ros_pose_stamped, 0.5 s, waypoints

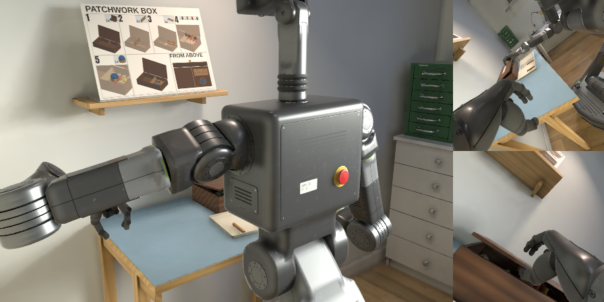R 506 -258 110, 85 5 -53, 53 3 85, 34, tips 15 22 124, 24 71 125, 6 71 125, -10 40 66, -22 39 60. L 341 301 132, 1 -24 -97, -3 97 -24, 40, tips 15 -19 124, 24 -74 125, 6 -75 125, -10 -40 66, -21 -39 59. Base. Camera -631 630 604, 79 -56 -26, -59 -81 -2
right_pose: {position: {x: 0.5061, y: -0.2584, z: 0.1103}, orientation: {x: 0.603, y: 0.635, z: 0.352, w: 0.332}}
right_gripper: {position: 0.0340}
right_thumb: {thumb_x: 0.0149, thumb_y: 0.0223, thumb_z: 0.1245}
right_index: {index_x: 0.0241, index_y: 0.0710, index_z: 0.1252}
right_middle: {middle_x: 0.0064, middle_y: 0.0715, middle_z: 0.1252}
right_ring: {ring_x: -0.0099, ring_y: 0.0400, ring_z: 0.0663}
right_little: {little_x: -0.0216, little_y: 0.0393, little_z: 0.0597}
left_pose: {position: {x: 0.3408, y: 0.3013, z: 0.1324}, orientation: {x: -0.017, y: 0.993, z: -0.120, w: 0.002}}
left_gripper: {position: 0.0399}
left_thumb: {thumb_x: 0.0150, thumb_y: -0.0195, thumb_z: 0.1241}
left_index: {index_x: 0.0236, index_y: -0.0738, index_z: 0.1254}
left_middle: {middle_x: 0.0061, middle_y: -0.0748, middle_z: 0.1251}
left_ring: {ring_x: -0.0096, ring_y: -0.0403, ring_z: 0.0661}
left_little: {little_x: -0.0208, little_y: -0.0394, little_z: 0.0592}
base: {forward: 0.0000, left: 0.0000, turn_left: 0.000}

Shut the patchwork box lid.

right_pose: {position: {x: 0.5000, y: -0.2592, z: 0.1075}, orientation: {x: 0.604, y: 0.636, z: 0.350, w: 0.330}}
right_gripper: {position: 0.0326}
right_thumb: {thumb_x: 0.0150, thumb_y: 0.0232, thumb_z: 0.1243}
right_index: {index_x: 0.0241, index_y: 0.0708, index_z: 0.1251}
right_middle: {middle_x: 0.0064, middle_y: 0.0718, middle_z: 0.1252}
right_ring: {ring_x: -0.0101, ring_y: 0.0403, ring_z: 0.0657}
right_little: {little_x: -0.0208, little_y: 0.0386, little_z: 0.0598}
left_pose: {position: {x: 0.3409, y: 0.3013, z: 0.1323}, orientation: {x: -0.015, y: 0.992, z: -0.121, w: 0.006}}
left_gripper: {position: 0.0400}
left_thumb: {thumb_x: 0.0150, thumb_y: -0.0203, thumb_z: 0.1238}
left_index: {index_x: 0.0236, index_y: -0.0737, index_z: 0.1254}
left_middle: {middle_x: 0.0061, middle_y: -0.0749, middle_z: 0.1251}
left_ring: {ring_x: -0.0097, ring_y: -0.0403, ring_z: 0.0653}
left_little: {little_x: -0.0210, little_y: -0.0395, little_z: 0.0587}
base: {forward: 0.0000, left: 0.0001, turn_left: 0.000}
